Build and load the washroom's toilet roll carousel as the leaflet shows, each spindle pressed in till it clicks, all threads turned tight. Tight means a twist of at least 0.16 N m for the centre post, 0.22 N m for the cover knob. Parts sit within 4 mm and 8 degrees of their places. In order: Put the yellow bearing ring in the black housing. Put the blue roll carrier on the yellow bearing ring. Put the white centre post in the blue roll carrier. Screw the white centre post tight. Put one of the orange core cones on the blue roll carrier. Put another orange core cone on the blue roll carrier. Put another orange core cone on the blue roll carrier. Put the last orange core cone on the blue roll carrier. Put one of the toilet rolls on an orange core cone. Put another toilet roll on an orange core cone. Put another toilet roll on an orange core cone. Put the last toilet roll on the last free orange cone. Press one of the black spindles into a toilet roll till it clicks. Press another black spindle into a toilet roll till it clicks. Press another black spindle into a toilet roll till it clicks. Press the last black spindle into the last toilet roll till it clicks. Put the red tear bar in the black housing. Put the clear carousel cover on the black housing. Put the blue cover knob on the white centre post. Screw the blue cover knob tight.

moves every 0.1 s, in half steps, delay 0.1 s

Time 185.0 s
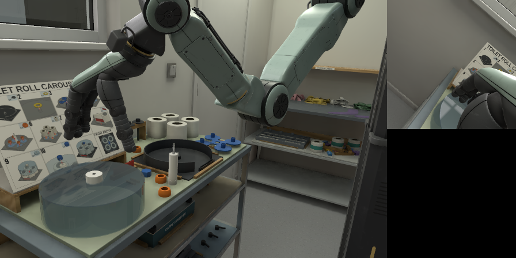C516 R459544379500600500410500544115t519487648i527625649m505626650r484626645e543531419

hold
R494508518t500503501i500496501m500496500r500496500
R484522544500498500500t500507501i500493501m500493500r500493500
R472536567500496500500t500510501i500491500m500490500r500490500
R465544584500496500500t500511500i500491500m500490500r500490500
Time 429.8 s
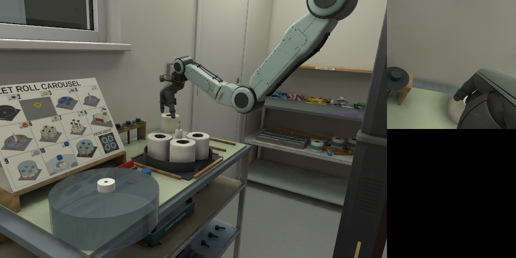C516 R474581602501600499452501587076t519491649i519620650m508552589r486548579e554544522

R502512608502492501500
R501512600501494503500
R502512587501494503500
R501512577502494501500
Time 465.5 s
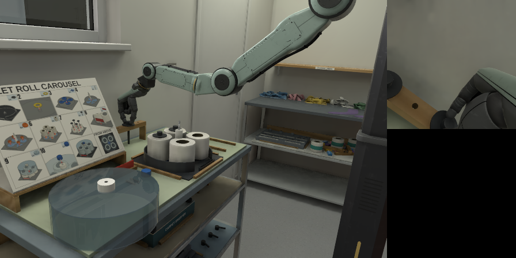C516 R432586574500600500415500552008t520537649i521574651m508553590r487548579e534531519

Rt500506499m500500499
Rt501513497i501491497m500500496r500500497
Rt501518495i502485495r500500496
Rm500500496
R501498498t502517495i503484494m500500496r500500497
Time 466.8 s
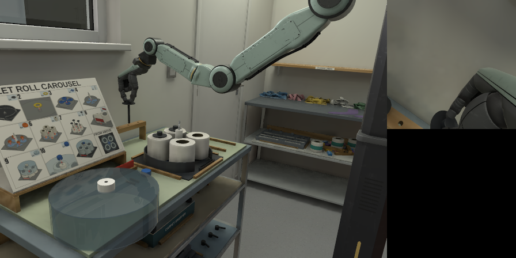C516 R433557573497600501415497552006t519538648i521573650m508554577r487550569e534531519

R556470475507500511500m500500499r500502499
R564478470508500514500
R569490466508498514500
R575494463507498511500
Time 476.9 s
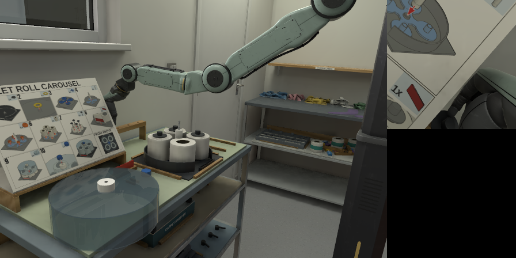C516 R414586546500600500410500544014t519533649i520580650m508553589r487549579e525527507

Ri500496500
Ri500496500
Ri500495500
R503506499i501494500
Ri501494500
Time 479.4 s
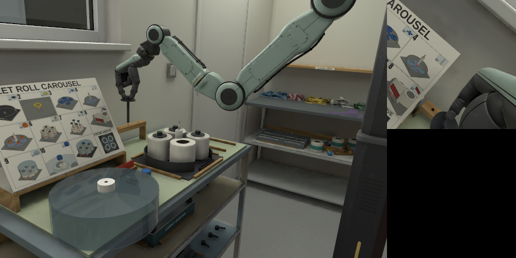C516 R444550534499600500409499541007t520536648i521570650m508554576r487552567e541545501

R597488462499498497500
R597490462499496497500
R596494463498496496500
R596500463498496496500
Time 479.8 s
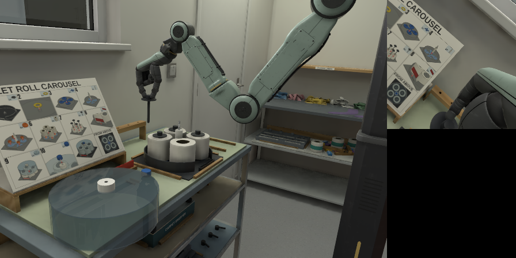C516 R466547526498600501408498539007t520536648i522570650m508554576r487552567e553553497

R596506463
R596512463499498497500
R587522465499496497500
R572538472
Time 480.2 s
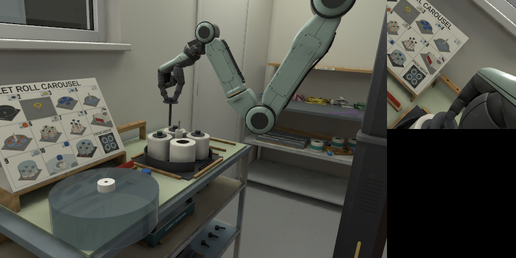C516 R487548517499600500407499537007t520536648i522570650m508554576r487552567e569560491

R550548483
R524550491t502512497i502488496
R506540497t501507498i501493497m500500499
Rt501505499i501494498
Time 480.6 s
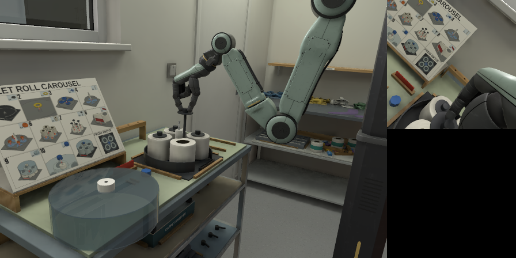C516 R496558514500600500407500536007t520536648i522570650m508554576r487552567e581564486

R497504501m500500501
Rr500500501
hold
R500512500
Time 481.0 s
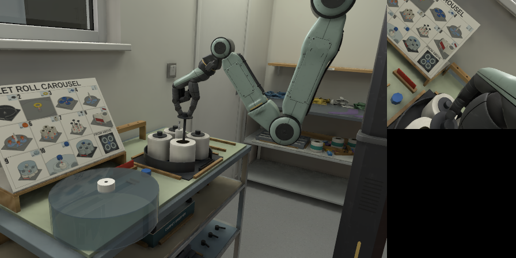C516 R496559514500600500407500536008t520535649i522571650m508554576r487552568e581564486

R499540497
R499562497
R501568498t502508498i501493498
R500560500t502510497i501491497
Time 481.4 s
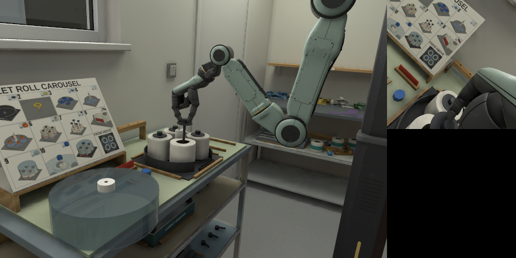C516 R496569514500600500407500536008t520535649i522571650m508554577r487552568e590565483

R500548500t502511497i501490497m500500499r500500499
R500538500t501512497i501488496
R500534500t501510498i501489497
R501528498t501505499i501494498
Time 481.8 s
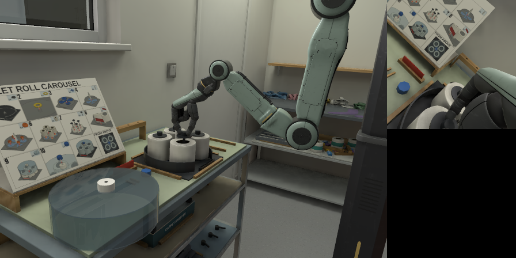C516 R496580514500600500407500536007t520536648i521571650m508554576r487552567e595566481

R500522500
R502518501m500500501r500500501
R502520501t501507498
R502524501t501509498i501493498
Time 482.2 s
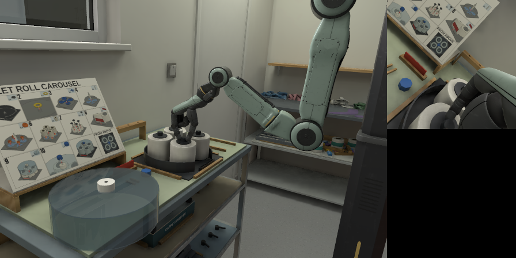C516 R496584513499600500407499536008t520535648i522570650m508554576r487552568e597566480

R503530499t501511498i501491498
R504532500t500511498i502489497m500500499r500500499
R503534502t500513497i502487496
R502532504t500515496i502486495
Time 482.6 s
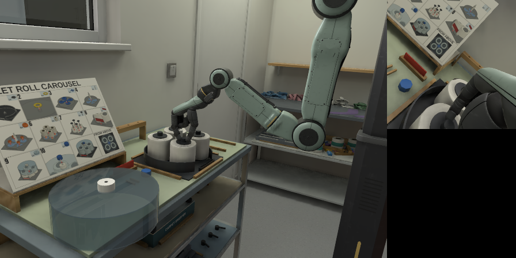C516 R495584513498600500407498536008t521535649i522569650m508554576r487552568e598566480

R501526503
R501520503
R502516501
R502510501
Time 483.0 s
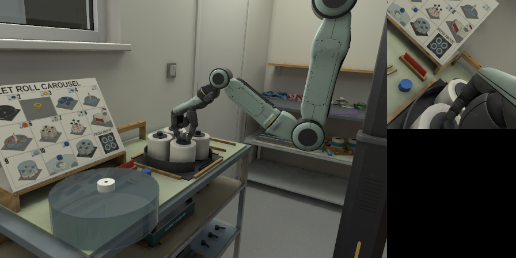C516 R495584513498600500407499536008t521534649i522569649m508554576r487552567e597566480

R502506501
R501500503
R499494502
R500494500
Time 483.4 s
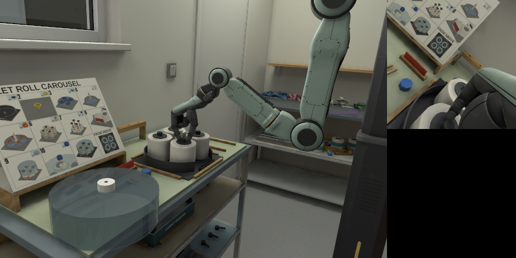C516 R495584513500600500407500536008t520535648i522569649m508554576r487552567e597566480

Rt501509498i501491497
Rt501505499i501495499
Rt501507498i501493498
Rt501509498i501491497
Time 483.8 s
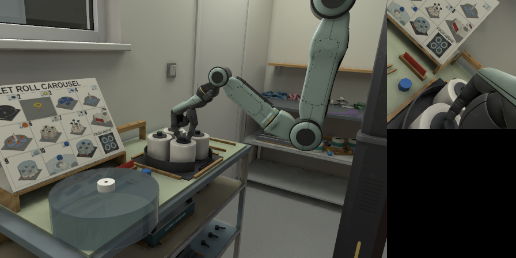C516 R495583513500600500407500536008t520535648i521570650m508554576r487552567e597566480

R498498499t501506499i501492498
R497498498t501507498i501491497
R495498497t502509498i502490497
Rt502511497i502488496
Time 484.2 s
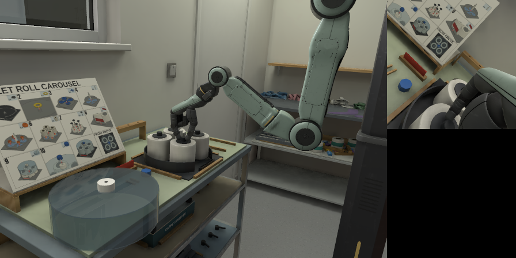C516 R495583513500600500407500536008t520535648i521570650m508554576r487552567e596566481

Rt502513497i502487496
R500498500t502514496i502486495
hold
Rt501508498i501492497
Rt500501500i500499500
Rt500499500i500501500
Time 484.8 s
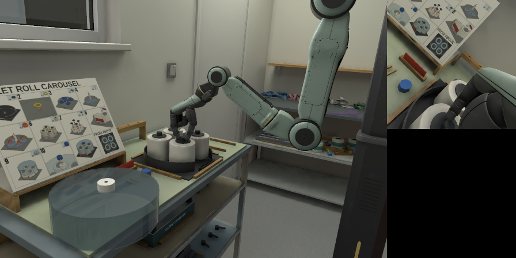C516 R495583513500600500407500536008t520535648i521570650m508554576r487552567e596566481

Rt500499500
R500498500t500499500i500501500
Rt500499500
Rt500496500i499504500
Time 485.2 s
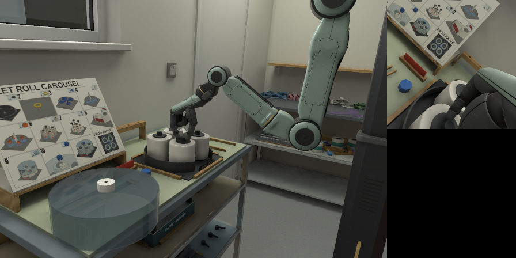C516 R495583513500600500407500536011t520533649i521572650m508554576r487552567e596566481

Rt500496500i499508500m500499506r500498505
Rm500499505r500499506
Rt500501500m500499509r500499506
R500492500m500500505r500499507
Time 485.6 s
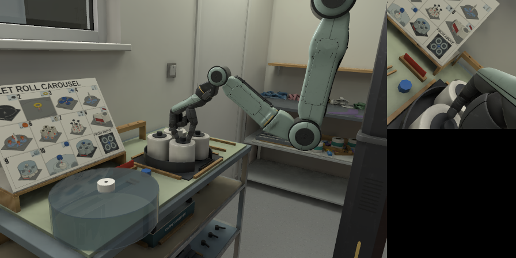C516 R495583513500600500407500536018t519529649i520579650m508553581r487550572e596566481

R500472500t500503500m499501505
R500466500m499500503r500499505
R500482500m500500503
hold
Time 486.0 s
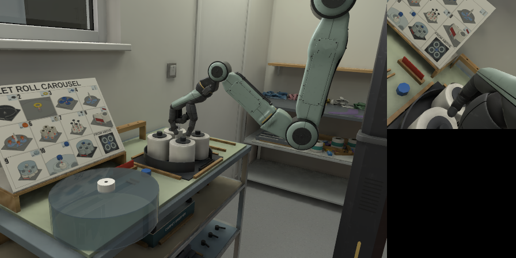C516 R495578513500600500407500536015t520532649i520580650m508553587r487549579e593566482

Rm500500502
hold
R498498511500496500500t500497500i500503500
R491494534500488500500t500494500i499506500m500500501
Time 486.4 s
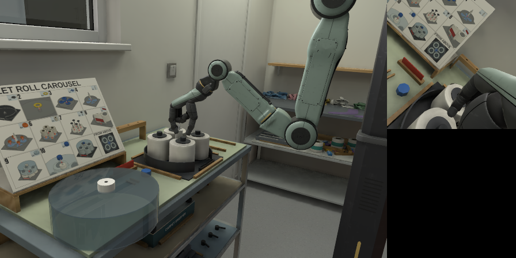C516 R495577514500600500406500535016t520532649i521580650m508552589r487549580e592566482

R485492558500480500500t500491500i499509500
R482492575500476500500t500489500i499511500
R481494584500474500500t500489500i500511500
R480502586500472500500t500488500i500511500
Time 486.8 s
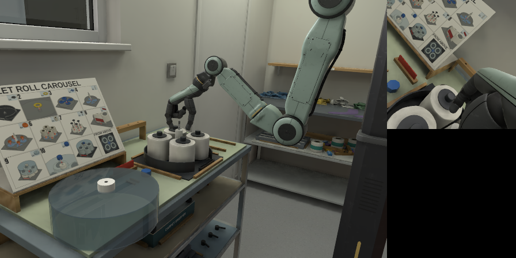C516 R491576530500600500402500518034t519520649i520593650m508552590r487549580e583564490

R480510581500472500500t500489500i500511500
R483514573500476500500t500489500i500511500
R486516564500480500500t500489500i500511500
R489514551502484501500t500489500i500510499
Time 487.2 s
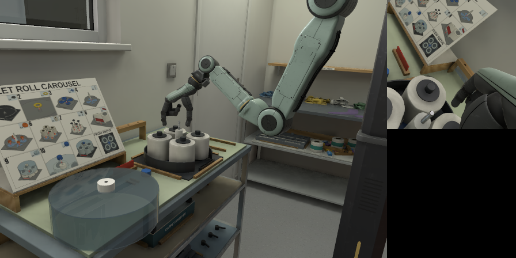C516 R487579546501600499400501498055t519506649i520607651m508552590r487549580e574560502

R491508534502490501500t500489500i500510499
R496502514t500489500i500510500
hold
R501500498500500500500
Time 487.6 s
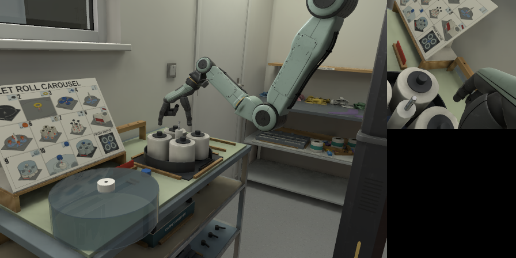C516 R486580551500600500400500494076t519492649i520620650m508552590r487549580e572559505

hold
hold
R503522502
R506542501
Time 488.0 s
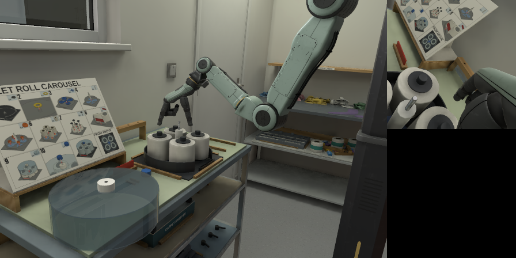C516 R486582551500600499400500493076t519491649i520620650m508552590r487549580e573559505

R504542500
R502532501
R500518500
R500506500
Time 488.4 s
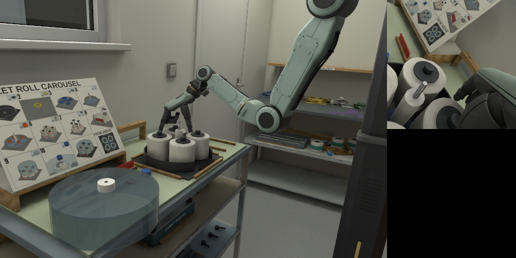C516 R487589551500600499400500494076t519491649i520620650m508552590r487549580e575560503

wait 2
Rt500501500i500498500
Rt500504500i500494500
Rt500504500
Rt500504500i500495500
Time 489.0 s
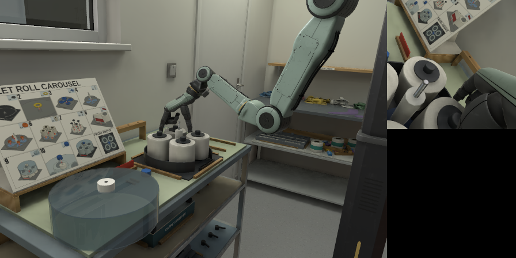C516 R487589551500600500400500493071t519494649i520616650m508552590r487549580e575560503

Rt500504500i500495500
Rt500504500i500494500
Rt500499500i500499500
Rt500503501i500496501m500500499r500500499
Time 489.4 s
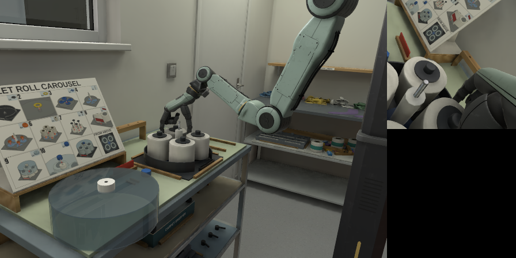C516 R487589551500600500400500493067t519496649i520612650m508552590r487549580e575560503

Rt500508501i500493501m500499496r500500496
hold
Rm500500496r500500496
R500498500i500493501m500500496r500500497
Rt500507501i500492501m500500496r500500497
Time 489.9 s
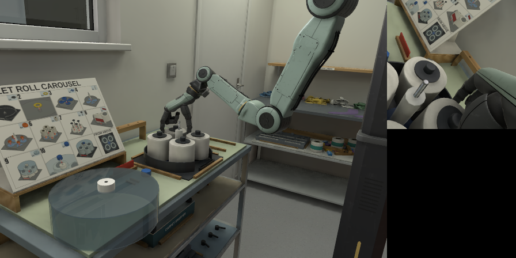C516 R487589551500600500400500493063t520499649i520610650m508552586r487549576e575560503

Rm500500496r500500497
R500498500m500500496r500501497
R500500500
R500502500m500500497r500501497
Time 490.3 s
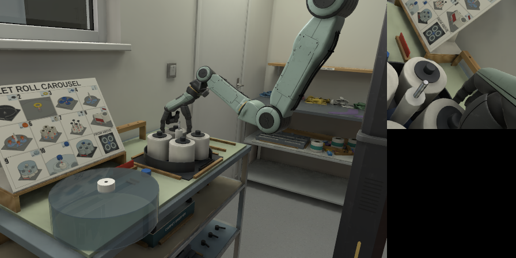C516 R487589551500600500400500493062t520499649i519609651m508552580r487549571e575560503

hold
Ri501494500m500501498r500501497
hold
hold
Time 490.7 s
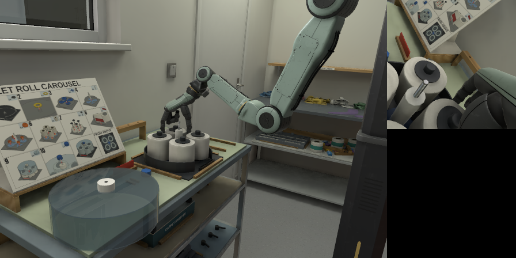C516 R487589551500600500400500493062t519500649i520608650m508553577r487551568e575560503

Rt500505500i500496500m500501499r500501500
Rt500502500i500499500m500500499r500500501
Rt500499500i500501500m500499500
Rm500499501r500499500
Rt500499500i500501500
Rt500499500
Rt500497500i500503500
Rt500492499i500509500m500500504r500499504
Rt500492499i500510500m500500507r500499506
Rt500495499m500500507r500498507
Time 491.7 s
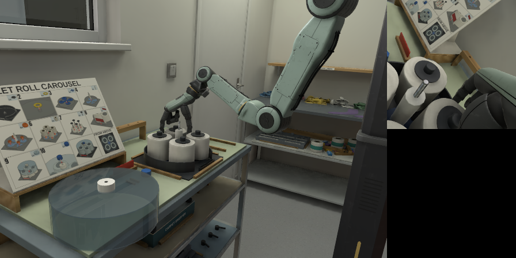C516 R487589551500600500400500493073t519493649i520617650m508552579r487550570e575560503

Rt500499500m500500507r500499507
Rt500501501m500500506r500500505
R500496500r500500504
R500476500
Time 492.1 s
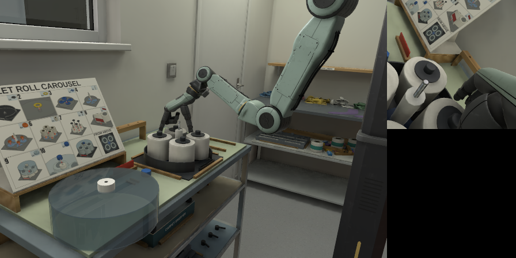C516 R487589551500600499400500493078t519489648i520621650m508552588r487548578e575560503

R497454498500498500500
R487434486502492501500
R479424469506486501500
R465436449509478501500
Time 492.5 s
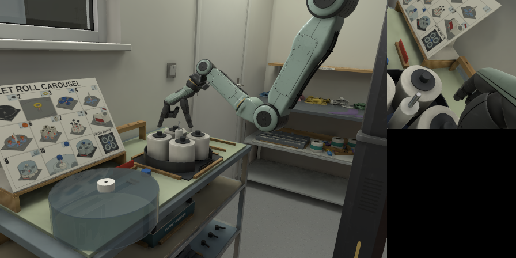C516 R485580550500600500400500491077t519491648i520621650m508552589r487548580e572559505

R453454433511470502500
R450466427511466504500
R450474427511466504500
R452494428509466505500
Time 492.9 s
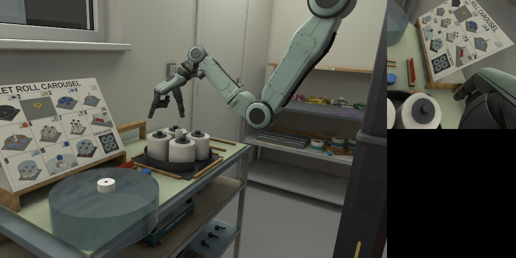C516 R475567535496599510406500467077t519491648i520621650m508552589r487548580e563556503

R452514428509466505500
R453526431509468508500
R451532430509468508500
R452538428509466508500
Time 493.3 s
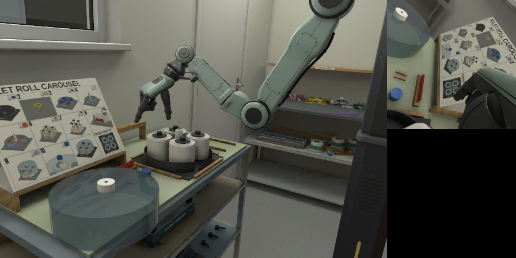C516 R463571519489598516417500444077t519491648i520621650m508552589r487548580e559556498

R453542431508466510500
R455554434507468509500
R459566439507472509500
R464572447506474510500
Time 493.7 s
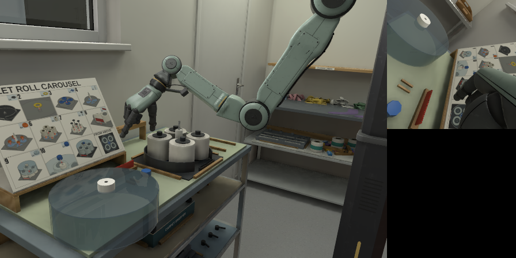C516 R452581504480596519434501425077t519491648i520621650m508552589r487548580e556555493

R471572455504478509500
R477562464503484506500
R483546474502488504500
R492526486501492503500
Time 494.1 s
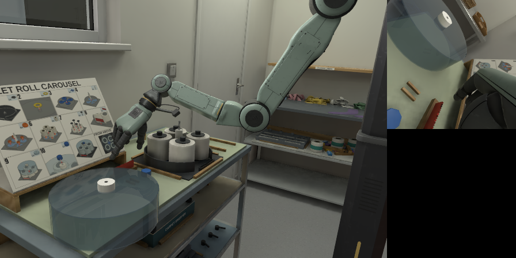C516 R446596494472594519446501416077t519491648i520621650m508552589r487548580e555555490

hold
hold
hold
R499520502
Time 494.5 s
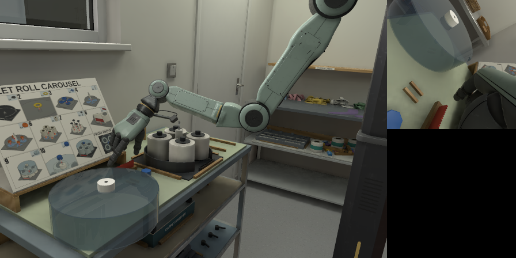C516 R445598493471594518449501414077t519491648i520621650m508552589r487548580e556555490

R499538502
R501540503
R501530503
R500516500
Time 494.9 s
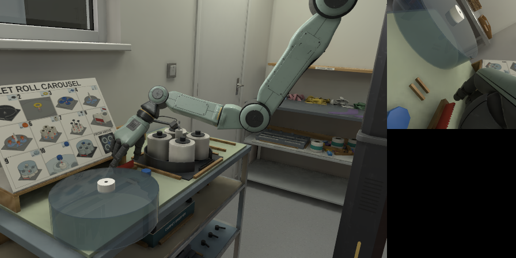C516 R445605493471594518448501414077t519491648i520621650m508552589r487548580e556555490

hold
hold
hold
Rt500505500i500496500
Rt500506500i500495500
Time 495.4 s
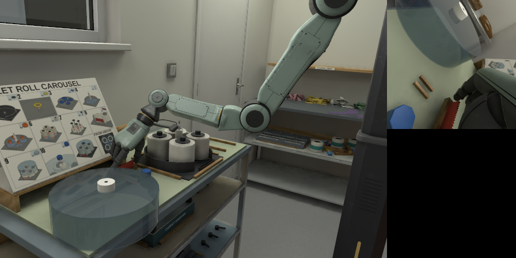C516 R445606493471594518448500414075t519492648i520620650m508552589r487548580e556555490

Rt500506500i500495500
Rt500505500i499495500
Rt500506500i499494500
Rt500504501i500497501
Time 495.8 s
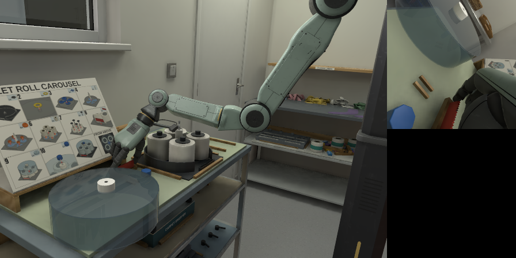C516 R445606493471594518448500414066t519498648i519614650m508552589r487548580e556555490

Rt500511502i501490502m500500498r500501498
Rt500518502i501483502m500500496r500500496
R502486501t500520501i501480501
R503464499m500500496r500500496
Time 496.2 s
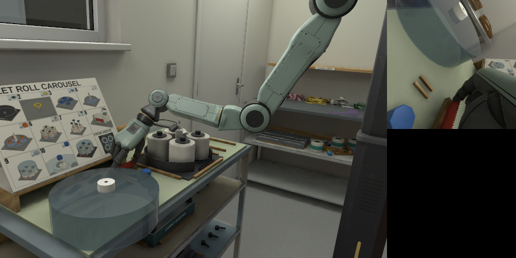C516 R445605493471594518448500414064t519500649i519613650m508552586r487548576e556556490

R518442497m500500496r500500497
R542426492t501519501m500500496r500500497
R563424488m500500496r500501497
R580432486
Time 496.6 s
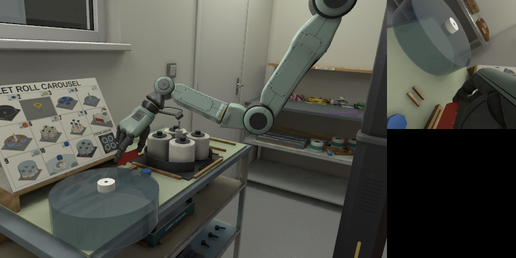C516 R453590492470594518448500414064t519500649i519613650m508552581r487549572e562558489

R587440490m500500496r500501497
R589442494
R591446500m500501497r500501497
R594450506
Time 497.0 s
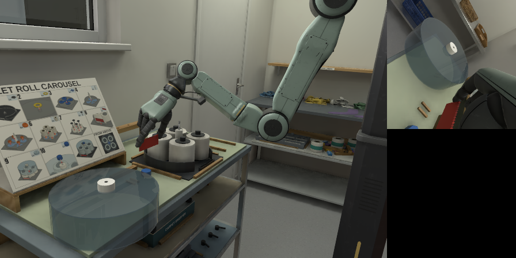C516 R473577490470594518448500414064t519500649i519613650m508553577r487550569e574562487

R598460515
R600476526r499501499
R600492535
R597506545
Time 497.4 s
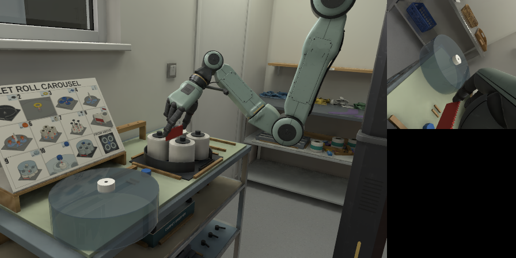C516 R495570496470594518448500414065t519500649i519613650m508553576r486551567e587565485

R590524553
R582540557
R572556556
R559572553
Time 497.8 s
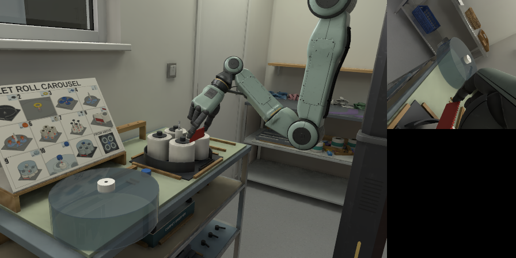C516 R513578508470594517449499414065t519500649i519613650m508553576r486551567e599566480

R546582543
R531586530501502498500
R519578516
R508562507
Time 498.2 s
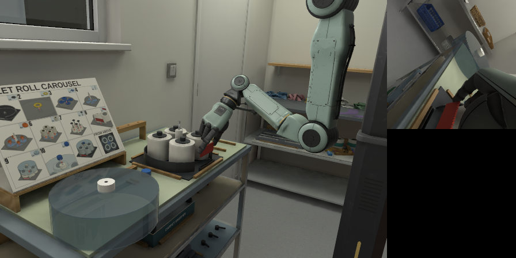C516 R520596515470594517448499415065t519500649i519613650m508553576r486551567e605566473

R503540502
R502518501
hold
hold
